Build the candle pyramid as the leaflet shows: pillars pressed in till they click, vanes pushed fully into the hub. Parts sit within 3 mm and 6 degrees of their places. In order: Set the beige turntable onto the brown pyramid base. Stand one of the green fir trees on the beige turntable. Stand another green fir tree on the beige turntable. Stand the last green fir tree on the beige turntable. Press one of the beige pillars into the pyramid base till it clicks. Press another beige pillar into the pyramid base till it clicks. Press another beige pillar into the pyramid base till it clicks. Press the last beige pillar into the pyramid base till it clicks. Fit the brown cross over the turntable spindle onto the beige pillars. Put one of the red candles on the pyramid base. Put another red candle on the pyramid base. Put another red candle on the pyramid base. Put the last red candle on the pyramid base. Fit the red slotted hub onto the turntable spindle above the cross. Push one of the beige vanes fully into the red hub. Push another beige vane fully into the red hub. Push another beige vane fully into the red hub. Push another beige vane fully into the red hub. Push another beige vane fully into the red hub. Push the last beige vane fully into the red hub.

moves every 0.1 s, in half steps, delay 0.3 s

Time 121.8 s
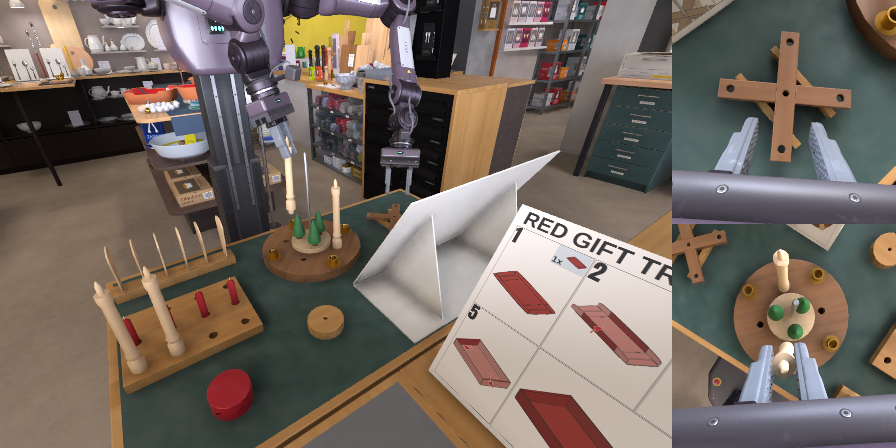C530 R479558435531594486460499408018e418466392 L546599469490586451402500521047e550478550

R509534505500506498500
R498518498
hold
hold
hold
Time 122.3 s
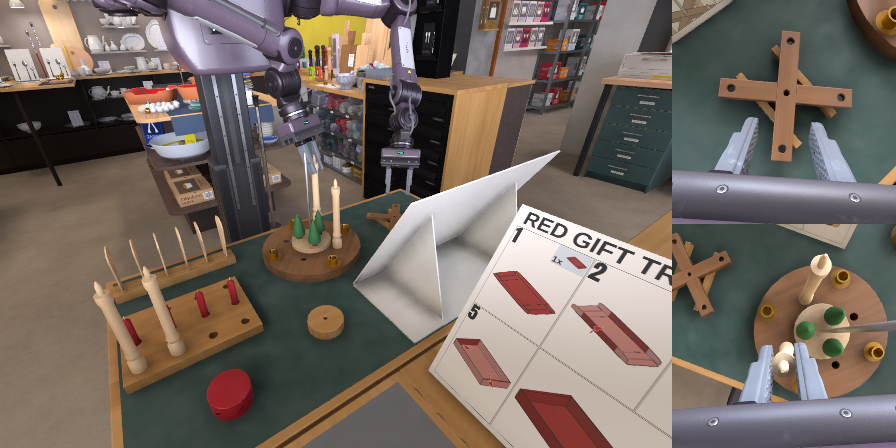C530 R490570441531593479447499415018e430474399 L546599469490586451402500521047e550478550

R498500502
R498502500
R498506500502500500500
R498508498
R498508498
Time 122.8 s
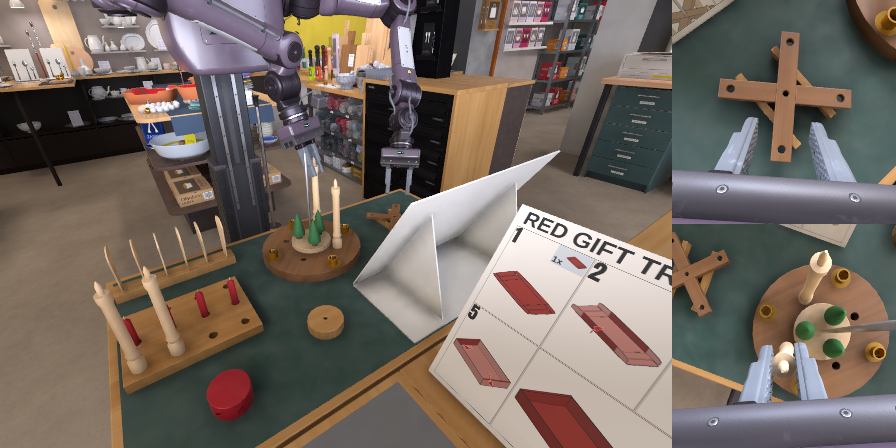C530 R490571441531593479447499415018e430475399 L546599469490586450402500521047e550478550

R498508500
R498510502
R496510503
R496510501
R498510500
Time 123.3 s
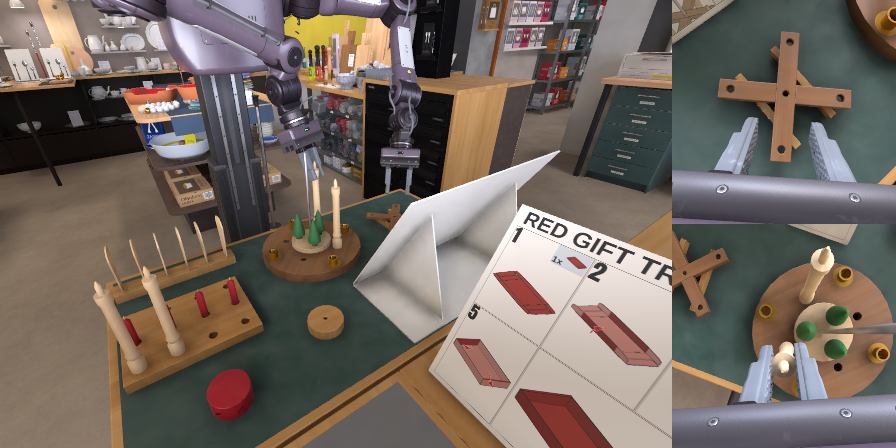C530 R490573440531593480447500415018e429476399 L546599469490586451402500521047e550478550

R498510500
R496508501
R496508501
R496514501
R496518501
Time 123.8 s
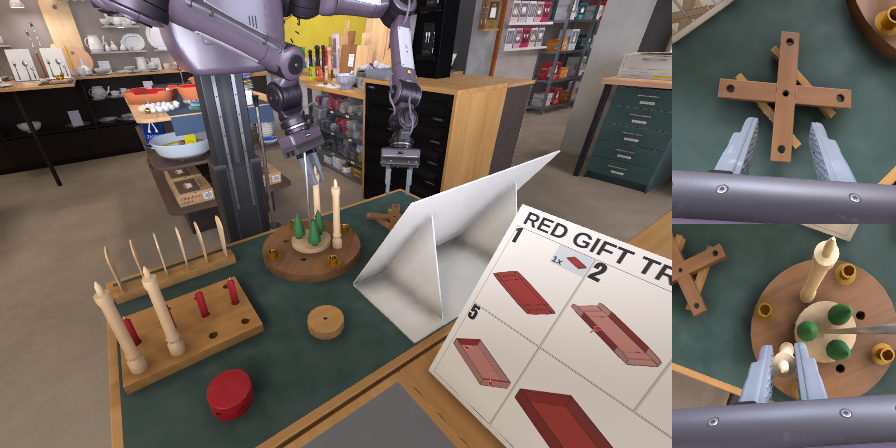C530 R490576440532593480447500415018e430478400 L546599469490586451402500521047e550478550

R496520499
hold
hold
R496516501
R494510501
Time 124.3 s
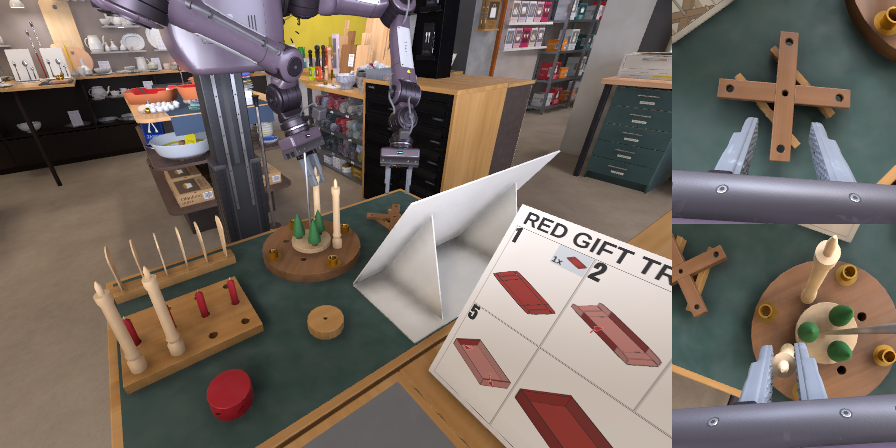C530 R490577440533592480447500415018e430478400 L546599470490586450402500521047e550478550

R496506501
R496500501
R496496501
hold
hold
R498496500500500500518
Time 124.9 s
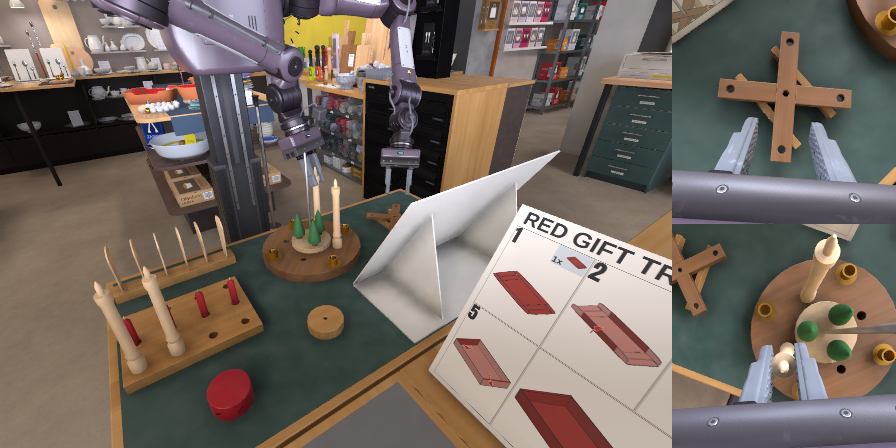C530 R490577440532593480447500415018e429478399 L546599469490586451402500521047e550479550

hold
hold
hold
hold
hold
hold
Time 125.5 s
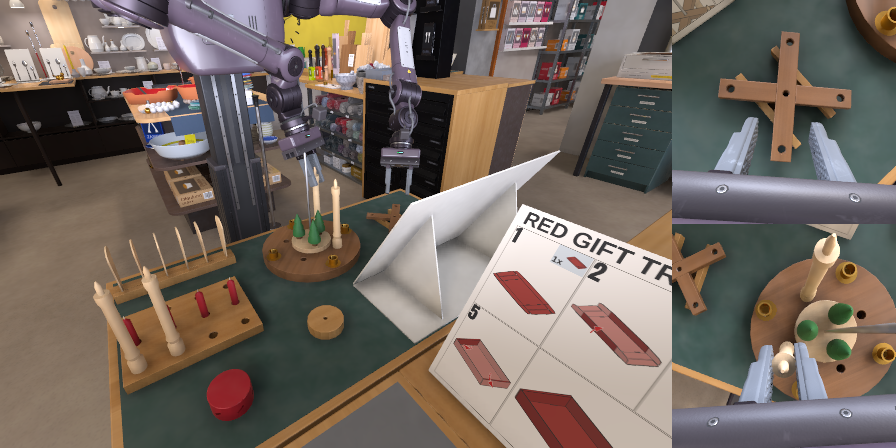C530 R490576440532593480447500415031e429478399 L546599469490586451402500521047e550478550

R490486504
R485468506
R475450506500498500500
R464440500500496500500
R449454471500492500500
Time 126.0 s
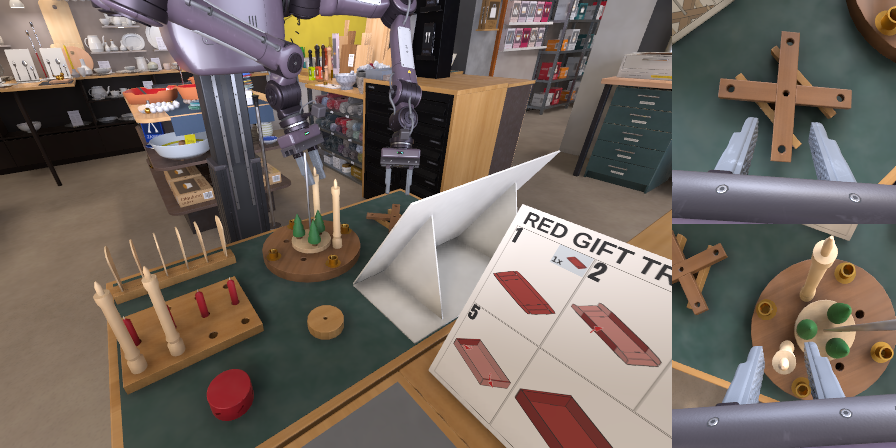C530 R489573441531593480447500415036e429476399 L546599469490586451402500521047e550478550

R435478443501486504500
R432490426501484504500
R437494419501482504500e383476462
R442496416503482504500e381474474
R448498415502482502500
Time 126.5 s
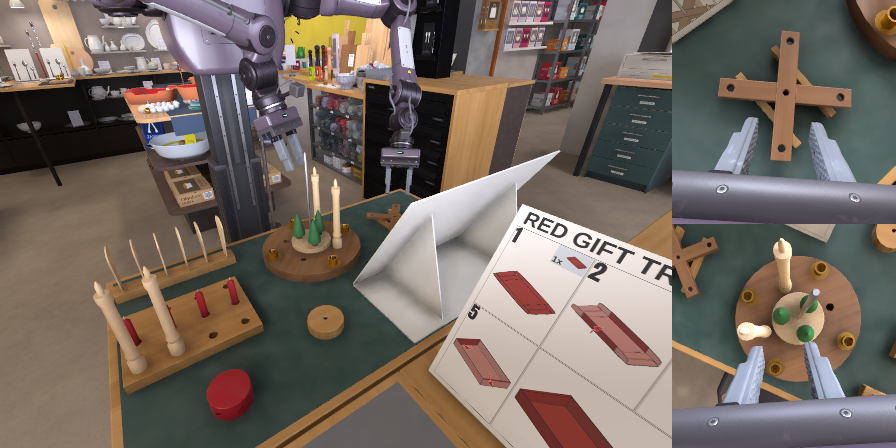C530 R476563433532593483454500411036e416469391 L546599470490586450402500521047e550478550

R452500414500482502500
R454500412500484502500
R454500410500484502500
R455500408500484502500
R455502408500484502500
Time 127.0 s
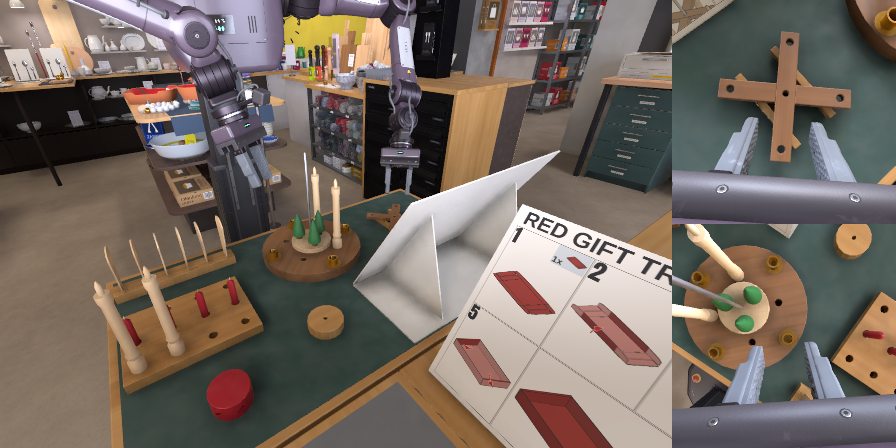C530 R460563407531594490471500404036e377464386 L546599469490586450402500521047e550478550

R458500409500484500500
R456498412500484500500
R454496410498486500500
R454496410498486498500
R452496412500486498500
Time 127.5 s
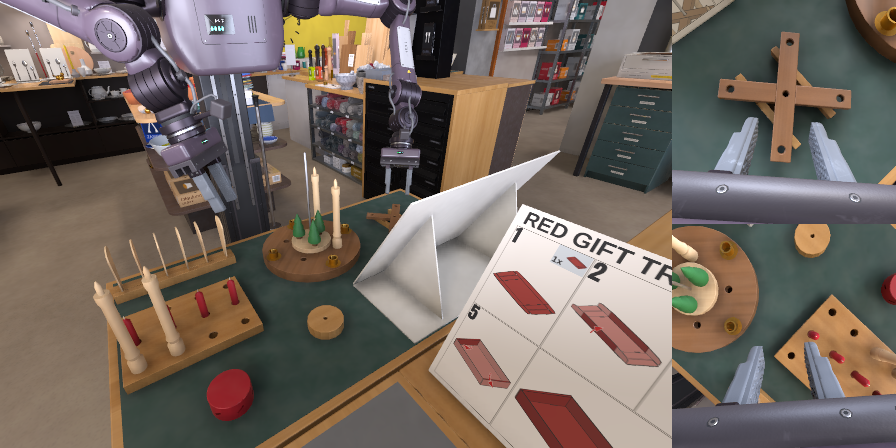C530 R448563381532595496487500401036e359464391 L546599469490586451402500521047e550478550

R450496413500488498500
R450496415500488498500
R451496421500488498500
R456496426500490498500e509510495
R472506450500492500500e517518491
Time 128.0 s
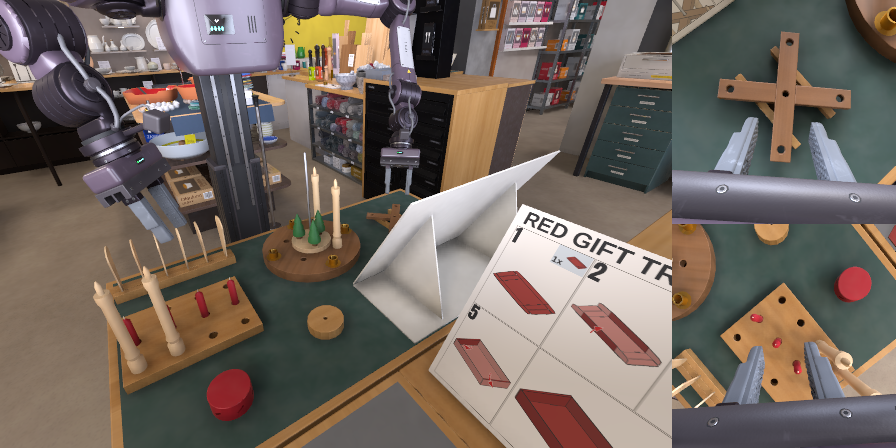C530 R435562356534594500499500400036e354464393 L546599469490586451402500521047e550478550

R491520479e523514490
R501516494
hold
hold
hold
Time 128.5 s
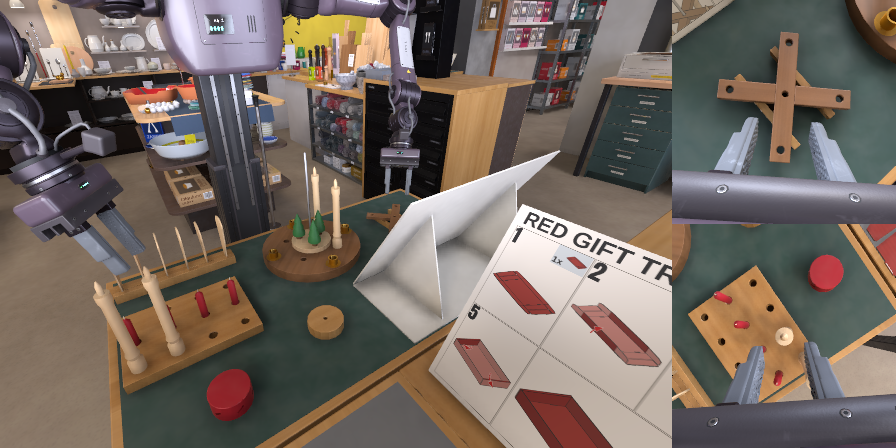C530 R429565344534594502505500400036e356467392 L546599469490586451402500521047e550478550

R505516503
R511534504
R515542504
R514542502
R513538504
